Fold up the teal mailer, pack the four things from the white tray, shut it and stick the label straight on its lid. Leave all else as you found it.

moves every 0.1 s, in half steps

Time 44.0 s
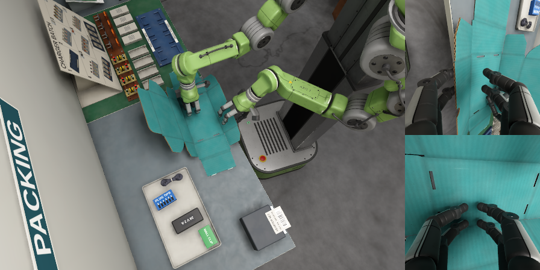C569 R486762380503598480537480409015t518485646i518516647m482516647r482484646e551706431 L523754365445580478425440471041t518526646i518469648m482469647r482526647e627700346

L450470486i500507498m500508499
L446480484i500508498m500509499
Rt500487504 L445492482i500508498m500509499
L448504483i500507499m500509499
L452512483
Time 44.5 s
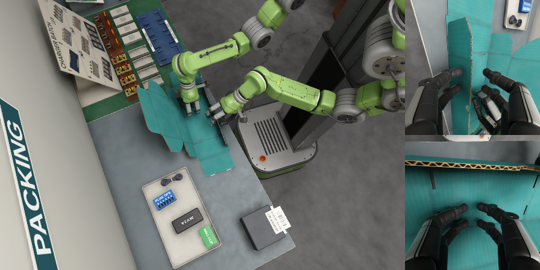C569 R486761380502598479537480409015t518485646i518516647m482516647r482484646e551706431 L511750361445580478425440471036t518526646i518475646m482471647r482526647e618701351

Rt501487504 L464514488m500509498
L481508494499500503500i500500501
L506500503i500497500m500508498
L534490513i500496500m500506499
R506518506 L553486524i500497500
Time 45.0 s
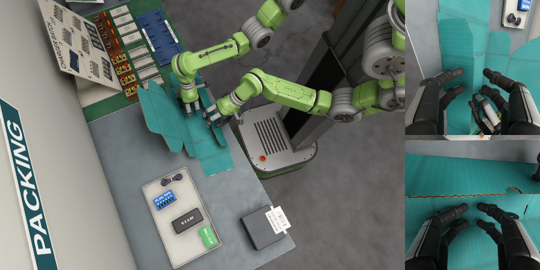C569 R486762380502598479537480409015t519486646i518516647m482516647r482484646e551706431 L510750361444580478426440471035t518526646i518476646m482479645r482526647e618702352

L562490526m500500501
L556490520507494487500t500496500i500504500m500498501r500495500
L542482511521482466500m500497501e479488511
L525476505530474450500t500496500i500504500r500495500e441488529
Rt500487504e507500505 L511478499533474446500t500496500i500504500r500495500e418478533
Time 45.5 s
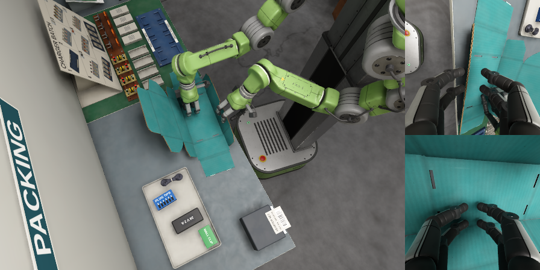C569 R486762380502598479537480409015t519485646i518516647m482516647r482484646e551705431 L523746365463592484420460456028t518522646i518478646m482478646r482522647e618698351

L504482491533472446500t500496500i500504500r500495500
L508486485532468449500t500496500i500504500r500495500
L510488476532462454500t500496500i500504500r500495500
L514494470531458456500t500496500i500504500r500495500
Rt499486505 L515498469530456459500t500496500i500504500r500495500
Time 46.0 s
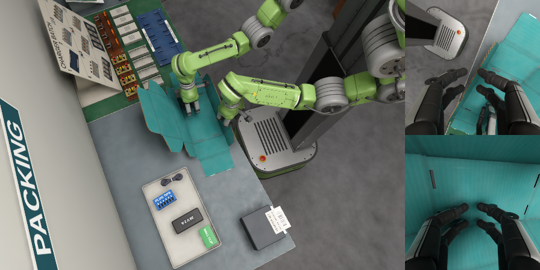C569 R486762380502598480537480409014t519486645i518516647m482516647r482484646e551705431 L527743360508599509432512428017t518516646i518484646m482477646r482515647e598689354

L515498469531454461500t500496500i500504500r500495500
L521502466533452464500t500496500i500504500r500495500
L531510465533452469500t500496500i500504500r500495500
Rt500485505 L543522466533450478500t500496500i500504500r500495500
L552534465534448487500t500496500i500504500r500495500
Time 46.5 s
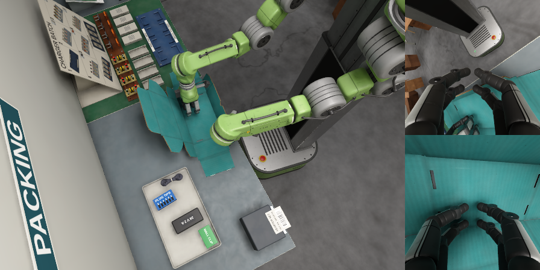C569 R486762380503598480537480409014t518486645i518516647m482516647r482484646e551705431 L534744352524585547478552417005t518510646i518489646m482477646r482508647e591681348

L550546466534446491500t500496501i500504501
L539554470533448494500t500496500i500504500
L522556477528452497500t500497500i500505500
L502550483521458498500t500493496i500511495m500511497r500489495
L494538489515470499500t500490495i500515492m500516495r500485492
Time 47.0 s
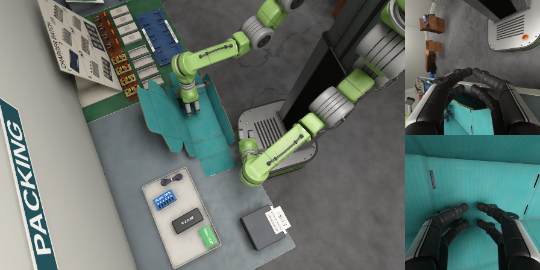C569 R486762380502598480537480409015t518486646i518516647m482516647r482484646e551705431 L542757345499566575517574435000t518506647i518493647m482479646r482502646e597688344

L495524496509480500500t500496498i500505497m500505499r500496498
L499514498t500497499m500499501r500502501
L500504500500496500500i500504498
hold
Lt500497498
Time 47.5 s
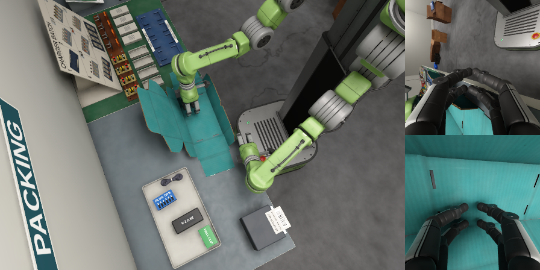C569 R486762380502598480537480409015t519486646i518516647m482516647r482484646e551705431 L541761344492563578523577440000t518506646i518493646m482483645r482499644e598690343

hold
hold
Rt499485504 Lt500498499
L499500503i500504498
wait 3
L475498491498500501500
L448498480497502504500
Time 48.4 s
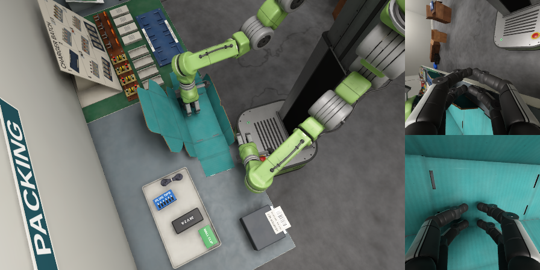C569 R486762380502598480537480409015t518485645i518516647m482516647r482484646e551705431 L539760344492563577523577440000t518506646i518493646m482483645r482499644e596690342

Rt500486505 L437498479496500505500
L435500485493496504500
L437500497489494506500
Rt500486505 L437498509486492508500
L441496520483492507500
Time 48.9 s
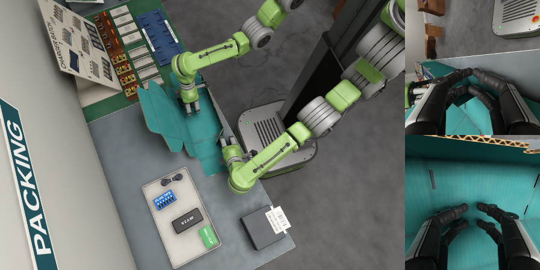C569 R486762380503598480537480409015t518485646i518516647m482516647r482484646e551705431 L522760341487568572521573435000t518506646i518493646m482484645r482499644e588691338

L444498532481492508500
L450498543480492506500
L459500551477492503500
L469502557469492501500t500498499
L481504562462492497500i500503499
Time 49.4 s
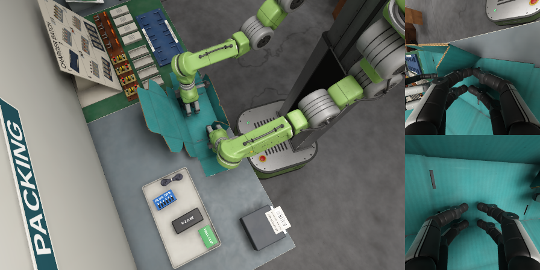C569 R486762380503598480537480409015t519486646i518516647m482516647r482484646e551705431 L509761352480581555523558422000t518506646i518494646m482483645r482499644e591692346

L494502560455494492500
L501502552453494489500
L503502530468496492500
L496500509486498496500
L471498493488500490500t500494497i500509496m500506498r500494497
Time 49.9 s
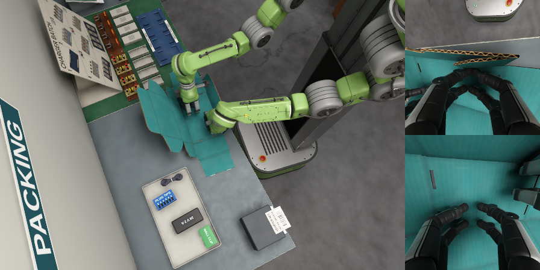C569 R486762380502598480537480409015t518486646i518516647m482516647r482484646e551705431 L508762362484595526529530409000t518506646i518493646m482483645r482499644e594691353

L447494485482500483500t500485492i500521488m500518492r500483490
L446472484484500483500t500477486i500531479m500528485r500474481
L465448485489498488500t500474483i500536474m500532481r500470476
L485420485t500473483i500537473m500533480r500470475
L506404481505500502500t500474483
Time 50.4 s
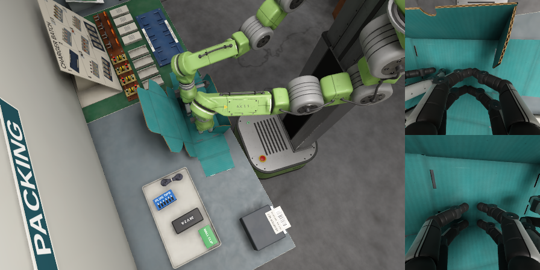C569 R486762380503598480537480409014t519486646i518516647m482516647r482484646e551705431 L498751357495599515533516407000t518504645i518495645m482486644r482495642e579684352

L521426450523498513500t500474483i500538473r500471476
L528460417537496523500t500477485i500534476m500529483r500474479
Rt500484505 L522488402543496529500t500483490i500526484m500521490r500482487
L511506401539494531500t500490494i500517491m500511495r500491494
L495526405533490528500t500497498i500507497m500501499r500500499
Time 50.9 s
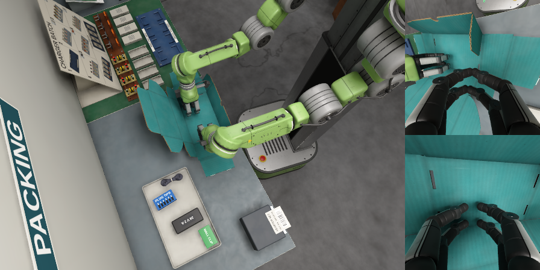C569 R486762380502598480537480409015t518485646i518516647m482516647r482484646e551705431 L503741338474587543529549418000t518504645i518494645m482486644r482496643e588684344

L479542409528488526500t500502500i500500499m500494502r500506502
L462550421518488525500t500501499m500495501
Rt499485504 L448550433510486524500t500502501i500498502m500497503r500509504
L433542454500484521500t500502501i500498502m500499502r500506503
L422536478493484517500m500501501
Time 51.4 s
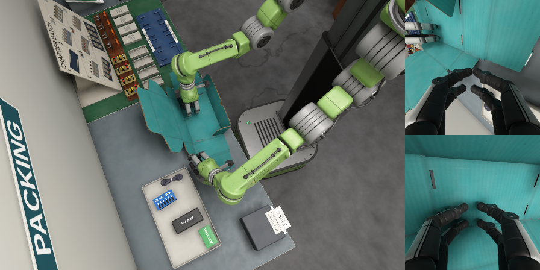C569 R486762380503598480537480409015t518485646i518516647m482516647r482484646e551705431 L490752318451570552524568431001t518508646i518492647m482480647r482505646e580689331

L432528505494488510500t500499500i500501500m500504500r500501500
L451522524498494505500i500502500m500505500
L468516526499496503500t500498500m500505500r500499500
Rt500486505 L481510519499498503500t500498500i500502500m500505500
L491504509t500498500m500505499
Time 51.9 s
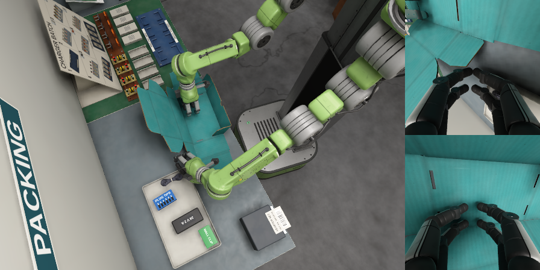C569 R486762380503598480537480409015t518485645i518516647m482516647r482484646e551705431 L478757321444568548524568431000t518507646i518493647m482486647r482505647e574691331

Lt500498500i500502499m500505499r500499500
L499500503t500498500m500505500
Li500503499m500504500
L505500504m500505500r500499500
L524504512504502498500t500498499m500502499r500497499
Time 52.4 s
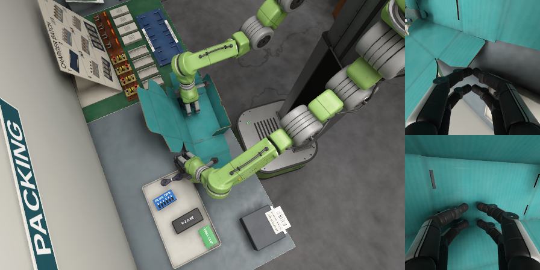C569 R486762380503598480537480409015t519485646i518516647m482516647r482484646e551705431 L478757321444568548524568431000t518506647i518493647m482492647r482506647e575691331

L546508523510506497500t500496498i500507497m500505497r500494497
L556510529512508493500t500495498r500493497
L558514532512510489500i500507497m500505498
L550510539509512484500
L542504545508514480500
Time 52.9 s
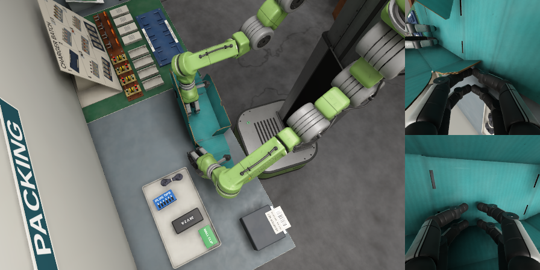C569 R486762380502598480537480409015t518485646i518516647m482516647r482484646e551705431 L492760328454567558525572436000t518505647i518493647m482492646r482504646e581693334

L531500554503514476500t500497498i500506497r500495498
L523498560496514475500
Rt499486505 L510496565492514477500m500505498
L499498566488514477500i500505498
L487500564480514475500t500497499m500504498r500495498
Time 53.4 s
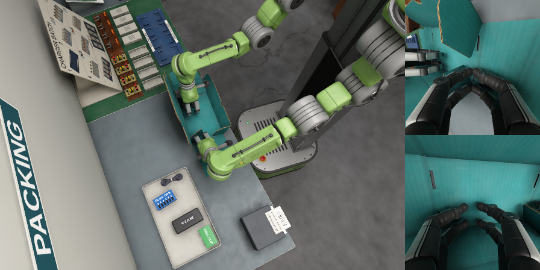C569 R486762380502598480537480409015t518485646i518516647m482516647r482484646e551705431 L498760344477577559532563429000t518506646i518494647m482493646r482505647e579690339

L474500562471514475500
Rt500487504 L467504554461512473500
L465504541457510475500m500503499r500495498
L476500524470506486500i500505498
R506512506497502499500t500495503i500497500m500497500r500502500 L496500509486502496500r500496498
